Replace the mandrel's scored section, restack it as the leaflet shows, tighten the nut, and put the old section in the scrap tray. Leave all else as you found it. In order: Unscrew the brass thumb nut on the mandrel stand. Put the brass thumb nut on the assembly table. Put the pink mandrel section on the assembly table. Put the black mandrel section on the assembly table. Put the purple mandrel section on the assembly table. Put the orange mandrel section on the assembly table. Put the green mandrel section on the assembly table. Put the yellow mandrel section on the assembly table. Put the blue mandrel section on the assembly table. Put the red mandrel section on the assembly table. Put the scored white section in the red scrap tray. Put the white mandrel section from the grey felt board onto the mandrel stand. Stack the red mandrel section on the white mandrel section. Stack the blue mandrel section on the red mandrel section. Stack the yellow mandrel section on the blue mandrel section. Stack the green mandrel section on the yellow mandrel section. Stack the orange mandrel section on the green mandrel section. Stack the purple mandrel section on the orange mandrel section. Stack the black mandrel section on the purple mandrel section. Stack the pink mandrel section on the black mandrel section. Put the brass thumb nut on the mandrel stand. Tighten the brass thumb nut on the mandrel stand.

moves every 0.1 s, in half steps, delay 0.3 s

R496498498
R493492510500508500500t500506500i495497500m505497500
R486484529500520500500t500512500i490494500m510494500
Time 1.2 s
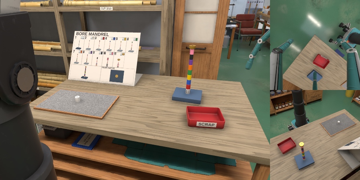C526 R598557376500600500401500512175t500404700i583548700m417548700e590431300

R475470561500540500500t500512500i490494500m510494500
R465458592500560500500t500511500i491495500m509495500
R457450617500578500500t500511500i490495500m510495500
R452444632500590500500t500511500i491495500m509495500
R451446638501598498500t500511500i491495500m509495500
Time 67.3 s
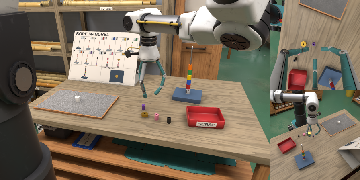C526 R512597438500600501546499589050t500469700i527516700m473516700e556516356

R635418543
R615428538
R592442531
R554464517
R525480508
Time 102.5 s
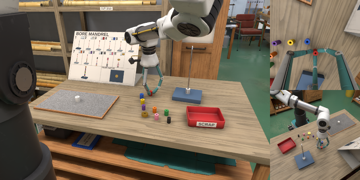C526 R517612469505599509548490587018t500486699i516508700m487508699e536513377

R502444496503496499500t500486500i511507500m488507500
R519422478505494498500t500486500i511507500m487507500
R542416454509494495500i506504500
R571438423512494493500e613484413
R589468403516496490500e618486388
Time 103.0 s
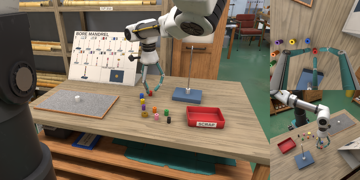C526 R517607469505599510548489587042t500472699i525514699m477513699e538513376

R602496390519498489500e616484371
R608506392521500488500e606480369
R613506422520500490500
R614506462518500491500
R596504509512500494500
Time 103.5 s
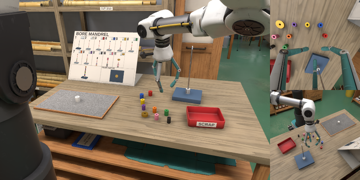C526 R534599453511597521544477587053t500467699i529517699m472516699e560510358

R567504537506500496500
R533500538
R512498521
hold
hold
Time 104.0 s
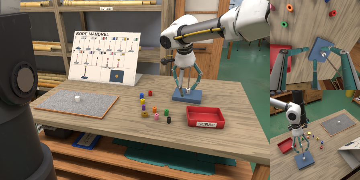C526 R554600450515594530543466584053t500467699i529517699m472516699e571506344

hold
hold
R514504527t500505500i496497500m504498500
R528510552t500510500i491495500m509495500
R533520565t500511500i490494500m509495500
R527526555t500511500i490494500m509495500
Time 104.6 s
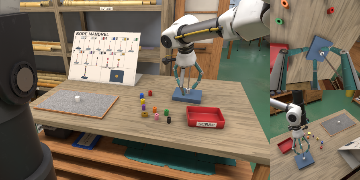C526 R555600452515594530543466584053t500467699i529517699m472516699e570506345

R515526534t500510500i491495500m509495500
R506522514t500502499i496498499m504498499
R501514503t500508498i489494497m510494497
Rt500514495i483490493m516491494
Rt500516495i481488492m519489493
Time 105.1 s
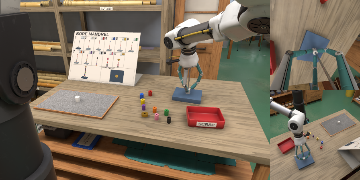C526 R561605463515594530543466584019t500485699i514508699m486508699e564509354

Ri481488492
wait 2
Ri481487492
R498502499
R498498499
R498488499
R498462499e516480499
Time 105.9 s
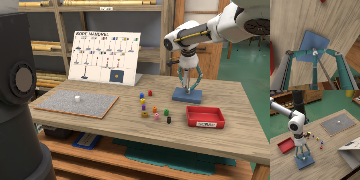C526 R561606463516594530543466584016t500486698i513508699m487507698e563509354

R498430499
R498398499t500512496i484489493m513493495
R498380499i487493495m510493496
R499372502491500505500t500513496i486492494m512492495
R500368504482500509500
R501368507472500513500t500514496i484490493m514491494
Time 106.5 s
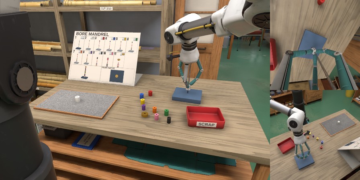C526 R561598463516594530543466584011t500486698i510505698m492506697e567505353

R501366507468500516500t500514495e497434565
R501366507464500518500
R499364506466500519500t500510497i486491494m512493495
R493362505472500516500t500511497i492489495m510496496
R491368500481500511500t500508498i495493497m508499498
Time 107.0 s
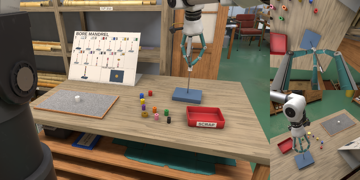C526 R562572463510598519544479587001t500491697i506504697m495503696e570495359

R493392474488500506500t500505499i498496499m504501500
R500422440t500494503i511503504m492508505
R507472403i511502504m493507504
R509504400498502499500
R505518429e536502440
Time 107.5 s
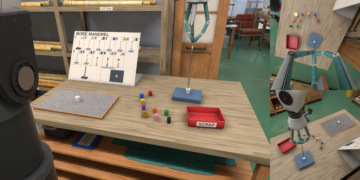C526 R561547463500600501546499589000t500492697i500504696m496499696e569483369

Re517496475
hold
hold
hold
R492524498505500498500i501500500m499501500
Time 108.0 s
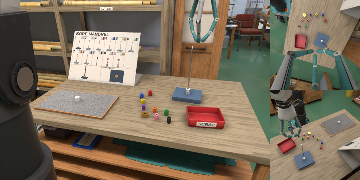C526 R563545447501600500546499589012t500487700i511506700m489506700e578482357

R488558501510500494500t500494500i506503500m494503500
R483604503518500491500t500488500i510506500m490506500
R479632503521498488500t500485500i513508500m487508500
R476654504526498488500t500486500i513507500m487507500
R473662505527498486500m492505500
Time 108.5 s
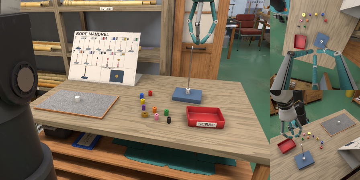C526 R562549448501600502547498588016t500485700i512507700m487507700e578483356

R473664505528498487500m496502500e481568466
R473660505528498487500e474570472
R476638504526498488500e474562476
R481608502520498490500
R486564502
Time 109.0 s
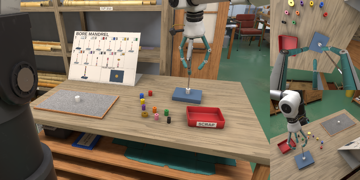C526 R559579450510598518545480587054t500467700i529516700m471517700e575496349

R493530501508500497500
hold
R497500496
hold
hold
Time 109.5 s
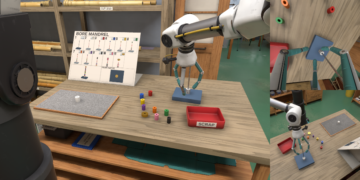C526 R556600452515594530542466584054t500467700i529516700m471516700e571506346

R514502527t500506500i495497500m505497500
R528510553t500512500i490495500m510494500
R532520567t500513500i489494500m511494500
R528526556t500513500i489494500m511494500
R517526533t500503499i497498499m503499499
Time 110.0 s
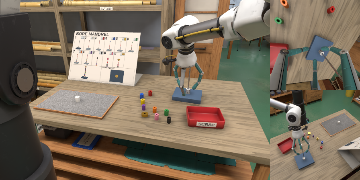C526 R556601452515594531543466584051t500468700i528516700m472516700e570506346

R506522514t500508498i490495497m510495497
R499514502t500501500i496498500m504498500
Rt500504499i496497499m504497499
Rt500510497i489492496m511493496
Rt500517494i481488492m518489492
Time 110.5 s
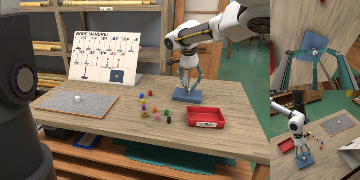C526 R561606463515594530543466584020t500483699i514509699m486508698e564509354

hold
Rt500515495i482489492
Rm518488492
hold
R501496498
R501486498
R501460498
R500428500
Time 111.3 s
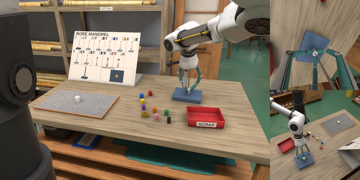C526 R561607463515594531543466584016t500485698i513507699m488508699e563509354

R500398500e534458494
R500380500498500499500e537450498
R501370503491500505500e531442513
R503368504480500508500
R503366508473500514500
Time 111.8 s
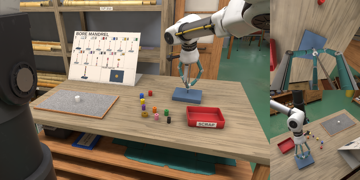C526 R561600463515594531543466584016t500485698i513507699m488508699e567506353

R505364509468500516500
R503364508465500517500
R504364506465500517500i481491492m517488492
R502366505472500513500
R501372498480500510500
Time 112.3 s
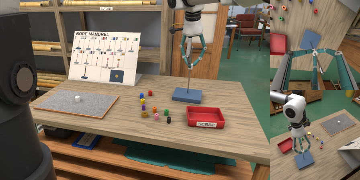C526 R561573463509598519544479587016t500485698i513506698m488507698e571494359

R501392470i482492493m516490493e515456505
R504422437t500510497i489494496m511493495e540468464
R507470403497502501500
R509516384497504501500
R508572382497508501500t500511497i489493496m514491495
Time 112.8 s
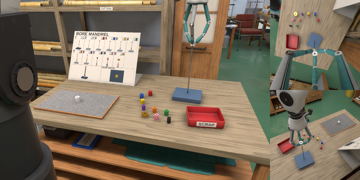C526 R562547463500600501545499589016t500485699i512507698m488507698e568483370

R507610390500512500500t500512496i487492495m516490494
R504636400500514500500t500510497i490493496m513492495
R506644405500516500500
R505648407499516502500i489494496e519520425
R507648408499516502500
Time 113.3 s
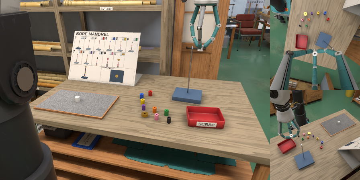C526 R564553441501600500548500587016t500485699i512507698m487507698e580484351

R506648410500514500500
R504646418500512500500
R505638436
R501628456500506500500
R501602476
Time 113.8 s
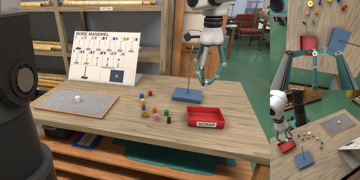C526 R566584422500600500558500581017t500485699i512507698m487507698e584489335

R499572488
R498540495
R497516496
R496502498503500499500
Rt500512496i488492495m515492494
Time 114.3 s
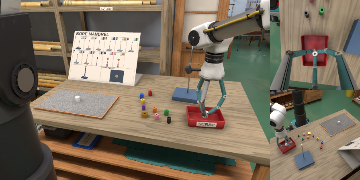C526 R566609413500600499562501579017t500485699i512507698m487507698e581497331

Rt500513495i486491494m517491493
Rt500515495i484490493m519489492
R496502498500502500500t500507498i492495497m509494497
R498504499500506500500t500500501i500501500m499500500
R498504499500508500500t500499500i501501500
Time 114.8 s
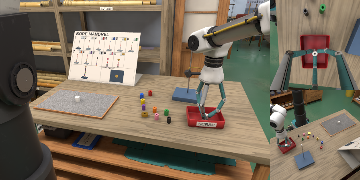C526 R566611413500600500562500579016t500485698i513507698m488507698e580498331

R498502499500508500500t500499499i501501500m499501500
Rt500498499i502501500m499501500
Rt500497500i502502500m498501500
R497478496500498500500t500493501i507505501m493504501
R497448496t500493501i507504501m493504501
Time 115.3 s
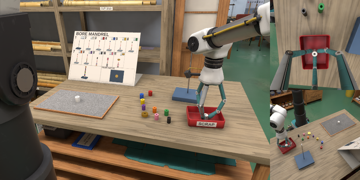C526 R566612413500600500564500577020t500483699i514508698m486508698e580499331

R486412502500494500500m495504501
R463382509500492500500t500498500i503501500e523450498
R425388522500490500500m499501500
R384422533498490499500i501501500
R348466542498492499500
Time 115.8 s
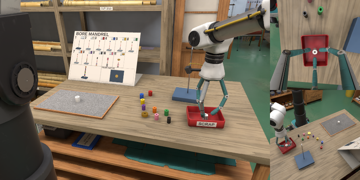C526 R566605413500600500564500577037t500475699i521512699m478512699e582496330

R333494546498492499500
R328504548500492500500
R328508548500492500500e428564585
R328506548500494500500e420558588
R330508549500494500500e413554589
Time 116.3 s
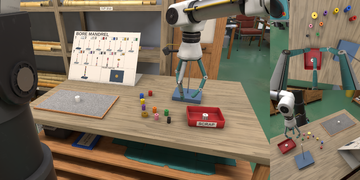C526 R544591420501600500559500581039t500474699i523513699m478513699e578498338

R328506548500492500500e403550586
R330508549502492501500e395546585
R328508548502492501500e387540583
R330506549502494501500e381532580
R329508546500494500500e373524579
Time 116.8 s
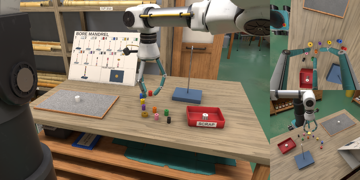C526 R508593430500600500555500584039t500474699i523513699m478513699e561510357

R328506548500492500500e366516575
R328508548502492501500e360508570
R328506548502492501500e355500565
R333512546503494499500e350492557
R340520545503494499500e346486548
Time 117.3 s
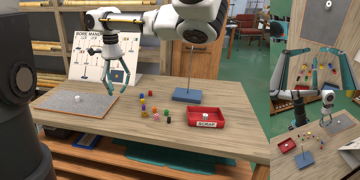C526 R473596440500600499550501586039t500474699i523513699m478513699e535517374

R362532538e355484534
R388540530
R424536519502498501500
R457522510
hold
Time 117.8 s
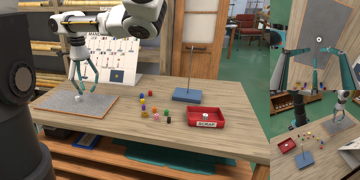C526 R439599450501600499546500589039t500474699i523513699m478513699e503516386

R496500500
hold
hold
hold
R503512499t500502500i498499500m502499500
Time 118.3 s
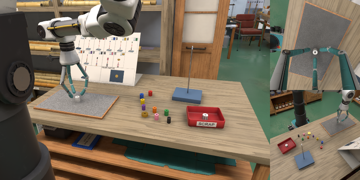C526 R429604453500600500545500589039t500474699i523513699m478513699e491514387

R504522500t500508500i494496500m507496500
R504530500t500511500i490494500m510494500
R503526499t500510500i491495500m509495500
Rt500504499i495497499m505497499
R499508497t500509497i489493496m512493496
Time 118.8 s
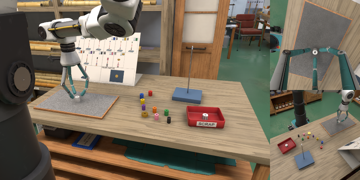C526 R430606453500600500545500589033t500477699i520512699m480512699e490515387

Rt500514495i481489492m519489492
Rt500515495i480489492m519490492
R496496498t500514495
R498486499
R501456498i481488492
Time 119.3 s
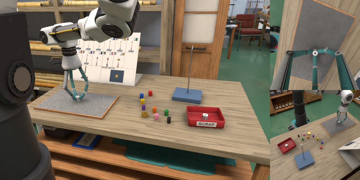C526 R431609454500600500545500589016t500486698i513507699m488506699e489515386

R512424499
R548404501e580484514
R591402504e607482512
R629408509e629480505
R647416509e631478497
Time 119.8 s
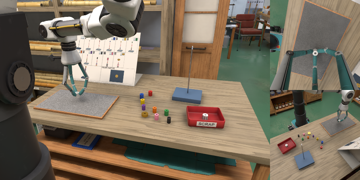C526 R431602454500600500545500589015t500487698i514508699m488506699e492515387

R654422508
R654426508
R653426510
R653426510m518492493
R652426511e603456479
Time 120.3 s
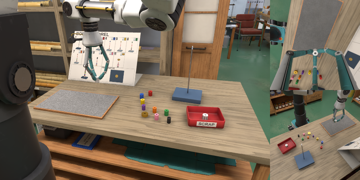C526 R459584456500600501545500589015t500487698i514507699m488506699e517511387

R651426509e598452476
R653426510e592448476
R653424510e585450472
R653426510e577450475
R653426510e573448473
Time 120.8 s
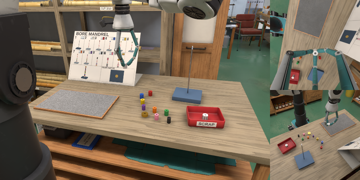C526 R491570458500600501545500589015t500487698i514507699m489507699e540504382

R653426510
R654426508
R651428509
R649436508
R643452507
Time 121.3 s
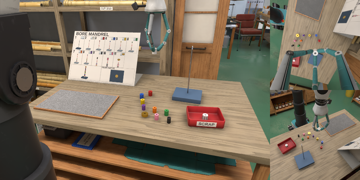C526 R524555461500600500545500589015t500487698i514507699m489507699e557494376

R634474507
R607500505t500512496i479489491m518491492
R574522503
R539522501
hold
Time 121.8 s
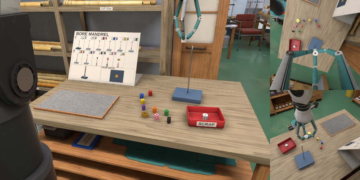C526 R554545463500600500545500589015t500487698i514507699m489507699e566485372

hold
R497498496
hold
hold
hold
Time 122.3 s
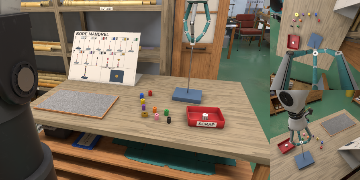C526 R562548463500600500545500589015t500487698i514508699m489507698e566484371

hold
hold
R495496497
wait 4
R500498496
R500500496
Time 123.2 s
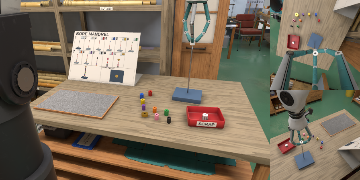C526 R561548463500600500545500589015t500487698i514508699m489507698e567484371

R501504494
R498506495
R497510496t501512496i479488491m518492493
R496512498
hold
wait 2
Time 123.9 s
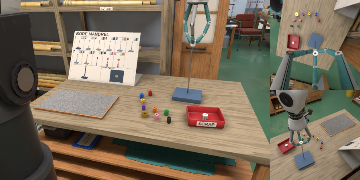C526 R562550463500600500545500589015t500487698i514507699m489507698e567485371

hold
R498530495509500495500e512510479
R497566492520500490500
R494606488529500485500
R494624488536500482500
